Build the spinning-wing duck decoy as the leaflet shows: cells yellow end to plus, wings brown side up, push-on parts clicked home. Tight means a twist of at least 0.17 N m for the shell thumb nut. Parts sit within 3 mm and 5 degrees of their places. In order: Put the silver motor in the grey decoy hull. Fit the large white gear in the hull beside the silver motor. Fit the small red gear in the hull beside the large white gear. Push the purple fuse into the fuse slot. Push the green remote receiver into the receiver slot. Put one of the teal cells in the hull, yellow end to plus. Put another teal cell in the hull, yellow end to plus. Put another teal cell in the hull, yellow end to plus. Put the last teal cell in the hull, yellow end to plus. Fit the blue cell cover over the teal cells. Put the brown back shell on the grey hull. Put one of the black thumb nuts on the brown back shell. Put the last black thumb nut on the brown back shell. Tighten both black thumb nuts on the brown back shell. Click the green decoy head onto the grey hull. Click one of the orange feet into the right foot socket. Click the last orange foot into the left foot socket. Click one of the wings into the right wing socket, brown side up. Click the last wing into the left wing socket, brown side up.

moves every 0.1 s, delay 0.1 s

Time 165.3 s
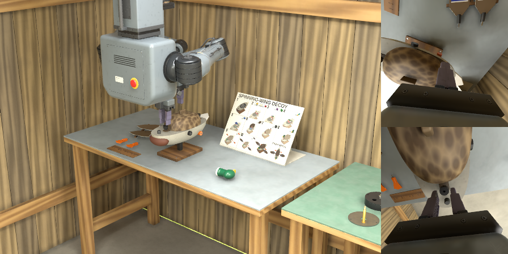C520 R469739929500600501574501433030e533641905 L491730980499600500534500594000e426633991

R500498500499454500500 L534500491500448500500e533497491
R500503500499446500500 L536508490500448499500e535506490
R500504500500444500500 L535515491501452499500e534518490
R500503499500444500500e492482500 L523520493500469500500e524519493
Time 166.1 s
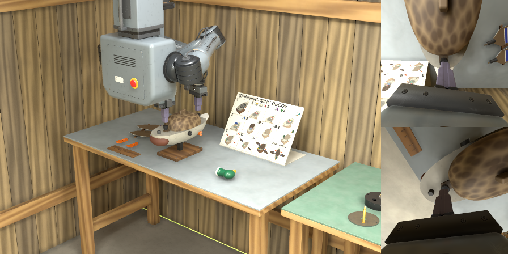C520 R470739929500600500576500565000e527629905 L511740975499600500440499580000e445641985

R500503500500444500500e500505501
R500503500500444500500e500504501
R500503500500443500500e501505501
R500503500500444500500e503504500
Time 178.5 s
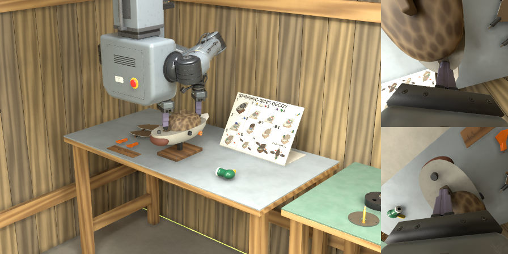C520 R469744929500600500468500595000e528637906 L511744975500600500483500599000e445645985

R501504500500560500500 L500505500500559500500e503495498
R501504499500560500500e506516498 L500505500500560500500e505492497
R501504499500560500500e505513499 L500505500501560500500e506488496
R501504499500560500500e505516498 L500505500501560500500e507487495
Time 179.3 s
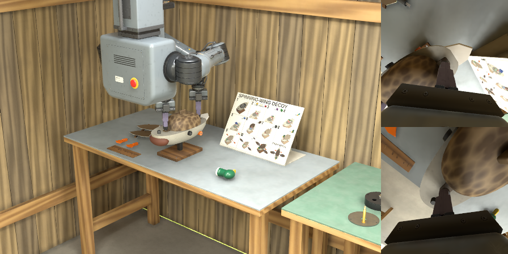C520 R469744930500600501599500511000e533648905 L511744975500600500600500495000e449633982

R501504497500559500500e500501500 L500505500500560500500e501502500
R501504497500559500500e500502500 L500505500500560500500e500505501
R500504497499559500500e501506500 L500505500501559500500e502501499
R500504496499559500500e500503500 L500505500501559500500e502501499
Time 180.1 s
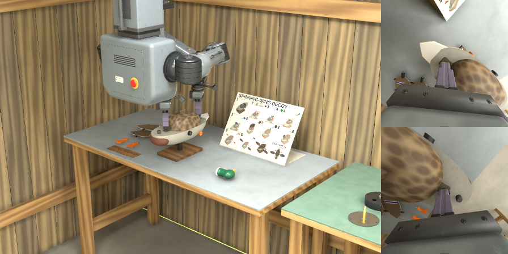C520 R470744930500600501488501401000e533648905 L511744975500600500473500404000e450632981

R499504497500559500500e500503500 L499505500501559500500e500505501
R498505497499559501500e499501500 L499505500501559500500e502501499
R498505498499559501500e500506500 L499505500500559501500
R498504498500555500500 L499504500500555501500
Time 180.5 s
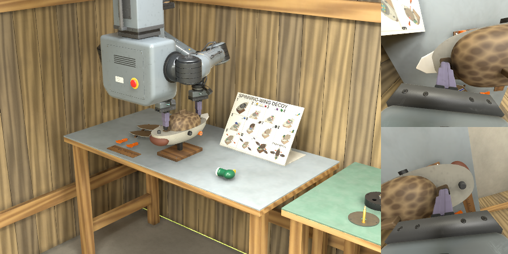C520 R470744929500600500415500447000e533648905 L511744974500600500408500461000e450631981

R498501498500535500500 L499501500500535500500
R498498499500508501500e502508499 L499498500501508500500
R499497499500478501500 L499497500501478500500e492512508
R501498500500454500500 L500497500500454500500
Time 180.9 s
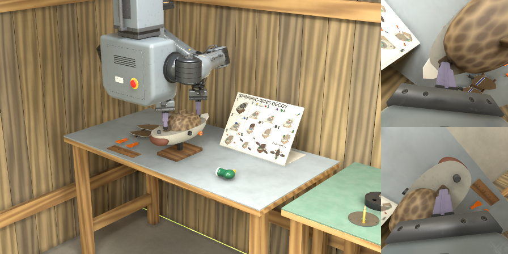C520 R470744929500600500405500470000e534651904 L511744974500600501401500486000e451630980

R500499501500444500500 L499500501500444500500
R500499500500442500500 L500501500500442500500
R500500499500442500500 L501501500500442499500
R500500500500441500500e492482502 L500500500501441500500
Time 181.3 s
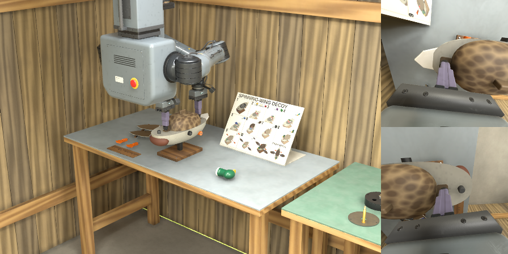C520 R470743929500600500452500412000e533646905 L511744975500600500439500421000e448636983

R500500500500441500500 L500500500500441500500
R500500500500442500500e492480501 L500500500500442500500e497509503
R500501500500442500500 L499501500500442500500
R500500500500442500500 L501500500501442500500
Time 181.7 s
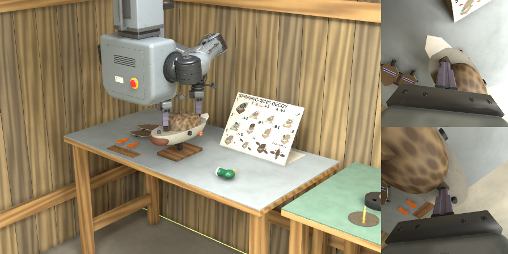C520 R470743929500600500549500413000e529636906 L511743975500600500534500406000e445643985

R500500500500442500500 L499501500501442500500
R500500500500441500500e496491500 L500500500500442499500e498503500
R499500500500442501500e499499500 L500501500500442500500
R500500500500442500500e501499500 L501500500500442500500e501498498
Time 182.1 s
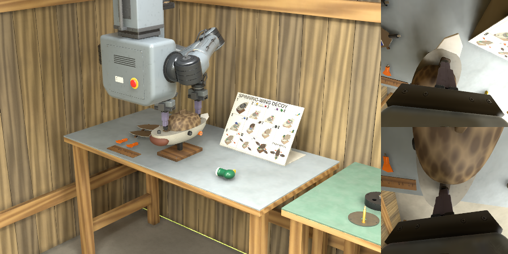C520 R469743929500600500599500483000e526632906 L511744975500600500595501468000e444646986

R501501500500442500500e501501500 L500500499500442500500e501498500
R500500501500442500500e499498500 L499500500500442500500e499501500
R501500500500442500500e501500500 L500500500500441500500e499499499
R500500500500441500500e501500500 L500500500501441500500e500498498
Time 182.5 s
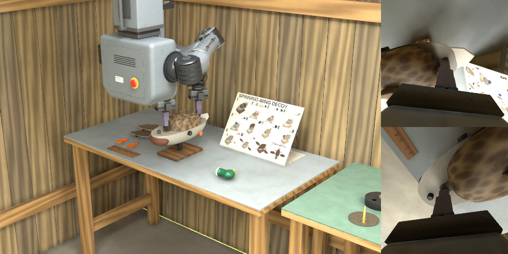C520 R470743929500600500575500567000e526632906 L511744975500600500584500554000e444646986

R500500500500442500500e501500500 L501500500501442500500e501498499
R500500500500442500500e501501500 L500501500500442500500e500501500
R500500500500442500500e500498500 L500500500500442499500e498500499
R500501500500442500500e501501500 L500500500500442500500e499501500
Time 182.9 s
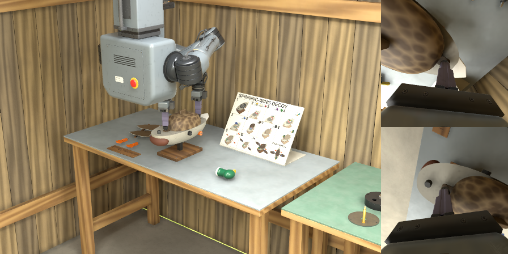C520 R470743929500600500506500600000e526632906 L511744975499600500521500598000e445646986

R499502500500442500500e502503500 L500501500500442500500e500501500
R500502500500446500500e494490500 L500503500500446500500
R500501500500466500500 L500502500500466500500
R500500500500488500500
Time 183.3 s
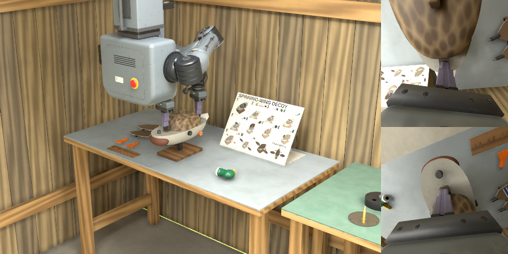C520 R470744929500600501431500572000e525630906 L511744975499600500443499582000e445647986

L500500500
hold
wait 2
R500503501499501500500 L500502500500500499500
R499505501499505500500e506514501 L500504500500504499500
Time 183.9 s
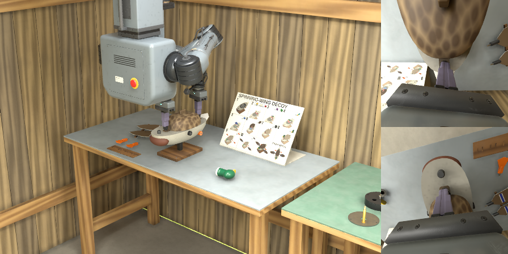C520 R470744929500600500428500569000e524630906 L511744975499600500440500580000e444648986

R499504500500525500500e511524501 L500504500500525500500e501494499
R499504500500547500500e513526500 L500504500500547500500e504489498
R500504500500557500500 L500504500500556500500e504488498
R500504500500559500500 L500504500501559500500e505488497
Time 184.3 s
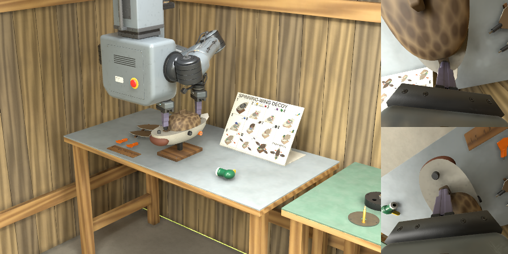C520 R469744929500600500458500591000e528636906 L511744975500600500473500596000e445645986

R500504499500560500500 L500504500501559500500e506486496
R500504499499560500500e507519499 L500504500500559500500
R501504499499559500500e505515499 L500504500500559500500
R501504498500559500500e505515499 L500504500501559499500
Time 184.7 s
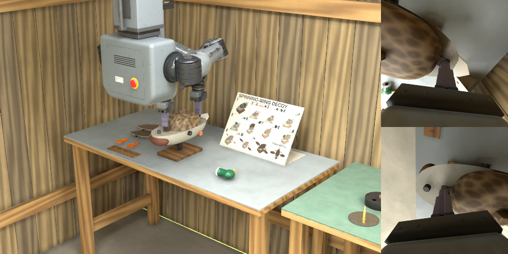C520 R469744930500600500555500584000e532646905 L511745975500600499567501574000e448637983

R500504498500559500500e504516499 L500504500501559499500
R500504498499559500500e502511499 L500504500501559500500e505493496
R500504497499559500500e499500500 L500504500501559500500e505497497
R500504497499559500500e500502500 L500504500500559500500e502499499
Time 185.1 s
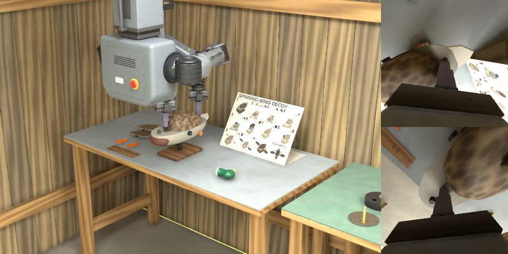C520 R470744930500600500600500509000e533649905 L511745975500600500600500495000e450632981

R500504497499559500500e499501500 L500504500500559500500e500501500
R499504497499559500500e500503500 L500504500501559500500e501502500
R499505497499558500500e499501501 L500504500501559500500e500504501
R499505497499559500500e500504500 L500504500500559500500e500505501
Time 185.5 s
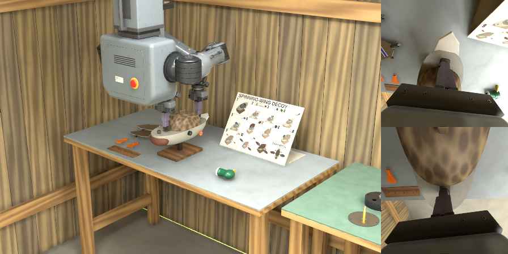C520 R470744930500600500577500436000e533649905 L511745975500600500567500425000e450632981

R499505497499559500500e499501500 L499504500500559500500e501499499
R498505498499558500500e500504500 L499504500500559500500e500500500
R498505498499559500500e499502501 L499504500501559500500e501502500
R498505498500559500500e500504500 L499504500501558500500e501502500
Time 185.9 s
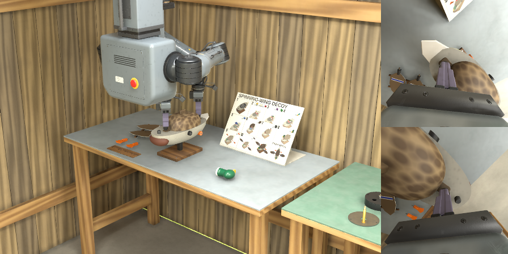C520 R470744930500600500488500401000e533648905 L511745975500600500472500404000e450632981

R498505498500559500500e499501500 L499504500500559500500e499502501
R498505499499559500500e500505500 L499504500500559500500e498504502
R498505499499559500500e500507500 L499504501500558500500e502500499
R498504499500555500500e500504500 L499504501500554500500e505494496
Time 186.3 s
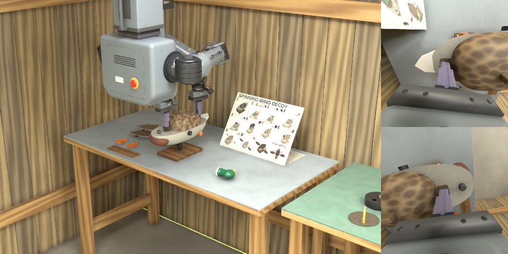C520 R470744929500600500421500439000e533649905 L511745974500600500412500452000e450632981

R499501499500534500500 L500501501501534500500
R499498499500508501500 L500498501501508500500
R499497500500477501500 L500497501500477499500
R500497501500453500500e495482502 L500497500500453499500
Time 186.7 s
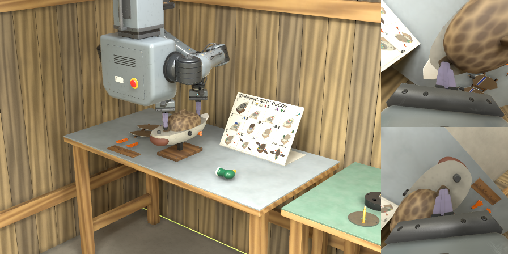C520 R469744929500600500401500485000e533650905 L511744974500600500400500500000e451630980

R500499500500444500500 L499499500500444500500
R500500499500442500500 L500500500500442500500
R500500500500441500500 L500501501500441500500
R500500500500441500500 L500501500500442500500
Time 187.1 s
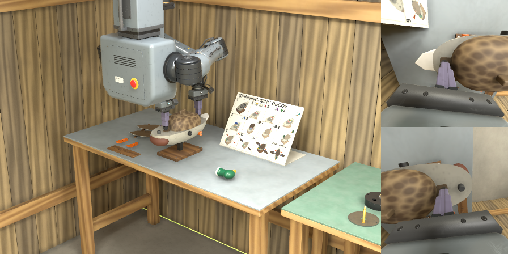C520 R469744929500600500452500412000e530641906 L511744975500600500439500421000e447638984

R500500500500442500500 L500500500500442500500e494513505
R500500500500442501500 L500500500500442500500e496507503
R500500500500442501500 L500501500500442500500
R501501500500442500500e497493500 L501500500500442499500
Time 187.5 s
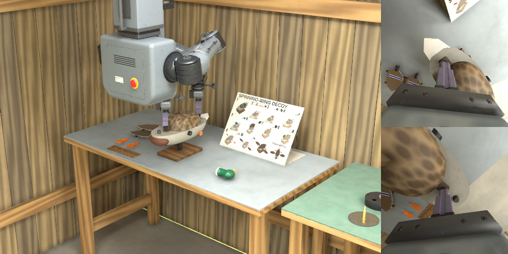C520 R469744929500600500538500408000e527633906 L511744975500600500523500403000e445643985

R500500500500442500500e497498501 L500500500500441499500
R500500500500442500500e500500500 L500501500500442500500e500505502
R500500500500442501500e500501500 L500501499499442500500e500501499
R500501500500442501500e500500500 L500500500500442500500e500500500
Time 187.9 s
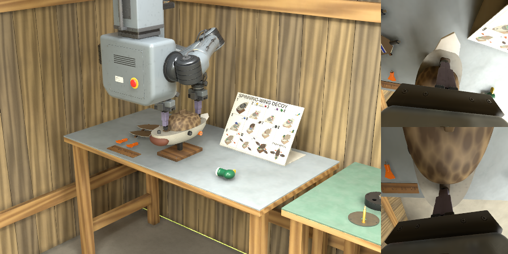C520 R469743929500600499592500461000e526633906 L511744975500600500585500448000e444646986

R500500501501441500500e501501500 L500500500500442500500e500501500
R500500500501442500500e499499500 L500500500500442500500e500500500
R500500499500442500500e501500500 L500500500500442500500e500501500
R500500500500441500500e500500500 L500500500500441500500e501500501
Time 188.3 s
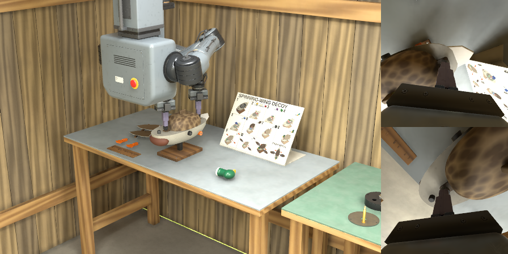C520 R469744929500600500588500548000e526633906 L511744975500600500594500534000e444646986

R500500500500442501500e500500500 L500501500500442500500e499501500
R500500500500442500500e499498500 L500500500500442500500e500498500
R500500500500442500500e501501500 L500500500500442500500e500500500
R500501500500442500500e499499500 L500500500500442499500e500499500
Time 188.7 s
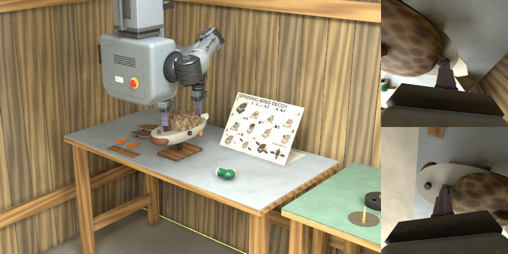C520 R470743929500600500517500598000e526632906 L511744975500600500532500595000e444646986

R501502500500442500500e499499500 L500501500499442499500e499502501
R500503500500446500500e497500501 L500503500499446500500
R500504500500467500500 L500505500500466500500
R500505500500493500500 L500506500500493500500
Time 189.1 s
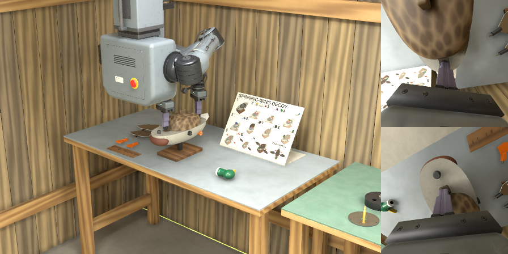C520 R470744929500600500436500577000e526632906 L511744975500600500449500586000e444648986

R500505500500523500500 L500504500500523500500
R500505500500547500500 L500504500500547500500
R500505500499557500500 L500504500500558500500e504487499
R500505500500560500500 L500504500501560500500e504486498
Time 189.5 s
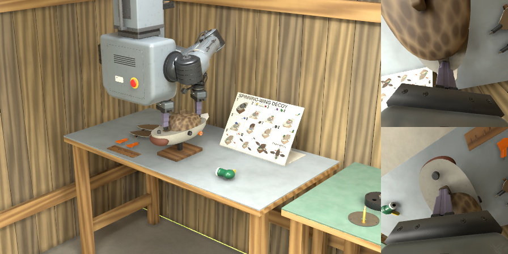C520 R469745929500600500458500591000e527635906 L511745975500600500472500596000e444647986

R500505499500560500500 L500504500501560500500e505491497
R501505499500560500500 L500504500500559500500e503491498
R501505499499560500500e504515499 L500504500500560500500e506489496
R501505499499560500500e504513499 L500504500501560500500e507487495
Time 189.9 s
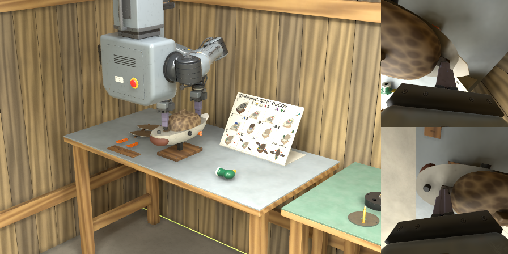C520 R469745929500600500545500590000e531644906 L511745975500600500557500582000e446641985

R500505498500560500500 L500504500501559500500e508486494
R500505498500559500500e504516498 L500504500500559500500e507487494
R500505498499559500500e501507500 L500504500500560500500e507486494
R500505497499559500500e500505500 L499504500501560500500e505493496
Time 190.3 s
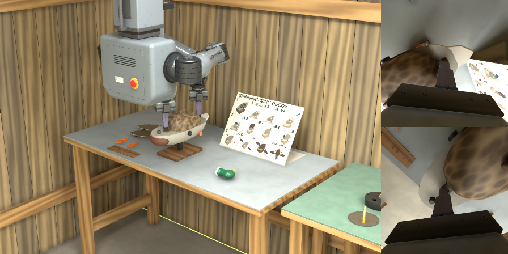C520 R469745930500600500598500521000e533649905 L511745975500600500600500506000e449635982

R500505497499560500500e500502500 L499504500501560500500e500500500
R499505497499559500500e499501500 L499504500500559500500e500501500
R499505497499559500500e499502500 L499504500500559500500e501503500
R499505497499559500500e499503500 L499504500501559500500e500500500
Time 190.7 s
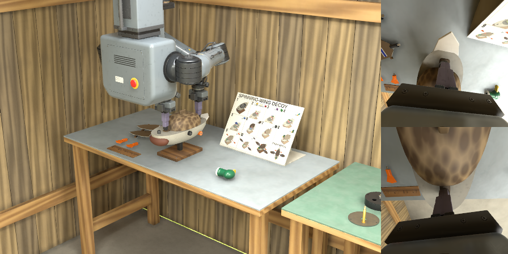C520 R470745930500600500577500437000e533649905 L511745974500600500567500426000e450632981

R498505497499560500500e500507500 L500504501501559499500e501498499
R498505498499560500500e499504500 L500504501500560500500e501503500
R498505498500559500500e499504500 L500504501500560500500e500505501
R498505498500559500500e499502501 L500504501500559500500e500500500
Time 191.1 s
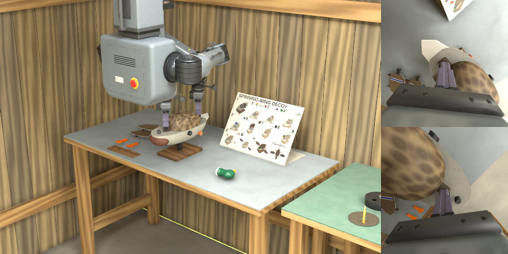C520 R470745930500600500499500400000e533649905 L511745974500600500484500401000e450632981

R498505498499560500500e499504500 L499504500501559500500e501503500
R498505499499560500500e498502501 L499504500501559499500e498504502
R499505500500560500500e500506500 L499504500500559500500e500500500
R500505499500555500500e502513499 L498504500500555501500
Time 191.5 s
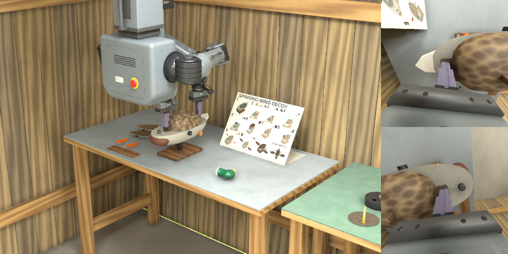C520 R469745929500600500421500438000e533649905 L511745975501600500413501451000e450632981

R501505498499534500500 L499504500500534500500
R500505498499513500500 L499504500500512500500
hold
hold
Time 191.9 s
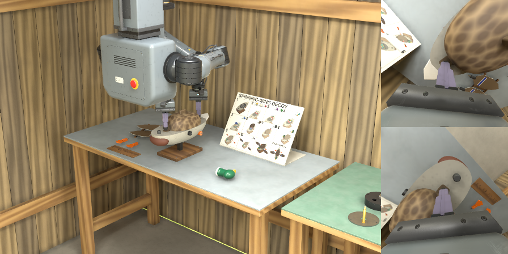C520 R469745929500600500401500486000e533652905 L511745974500600500400500502000e451630980

R500501499500500500532e500498500 L499500500501500500532
R500498499500497500500e498489502 L499497500500496500500
R500498499499478500500e495479503 L500496500500476500500
R500498499499457500500 L500497501500454500500
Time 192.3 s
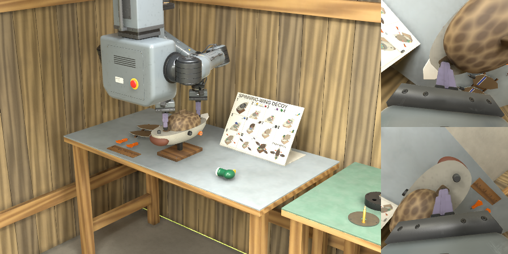C520 R469744929500600500402500480012e532647905 L511744975500600500400500494000e450631981

R500499499500448501500 L500500501500445499500
R501500502501446501500 L499501501500444500500
R500501500500446500500 L499502497499444500500
R500501499500446500500 L500501499500443499500
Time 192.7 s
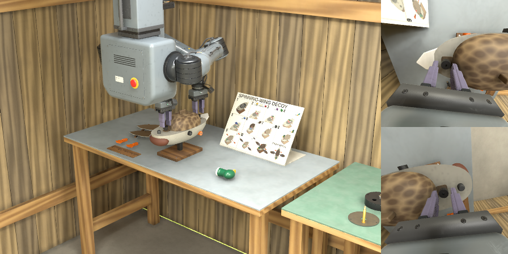C520 R469744929500600500437499422032e531642906 L511743975500600500429500430032e448635983

R499500501501446501500 L501501499500443499500
R498500503501447501500 L502502497499444499500
R499501502500446501500 L501502497499443499500e496513503
R500500498500446500500e498495500 L500501500499443500500
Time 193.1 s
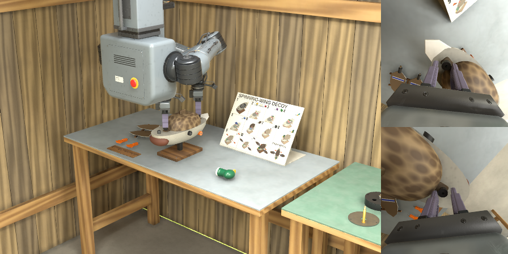C520 R469744929500600500514500401032e528636906 L511744975500600501507501400032e445642985

R500499499501446500500e500501500 L501500501499443500500
R500500499500446501500e500502500 L500500501500443500500e498503501
R500501499500447500500e499499500 L500500501500444500500e500500500
R500501500500451500500e499499500 L500500500500448500500e502498501
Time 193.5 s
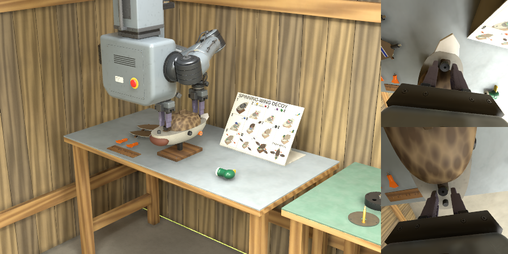C520 R469744928500600499583500444032e527634906 L511744976500600500582500442032e444646986

R499502500500469500500e502503500 L500503500500467500500
R500505500 L501505500
R500506499500499500500e502509501 L500506500
R500506500500500500468 L500506500500500500468
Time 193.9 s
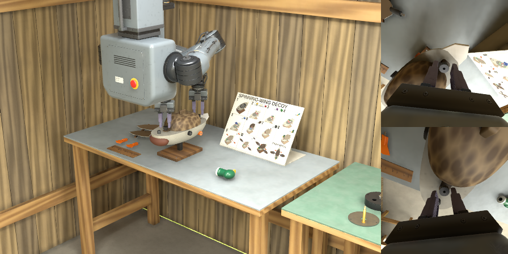C520 R469745928500600500599500488032e528637906 L511745976500600500599500489032e444647986

R500505500
hold
R500500500
hold
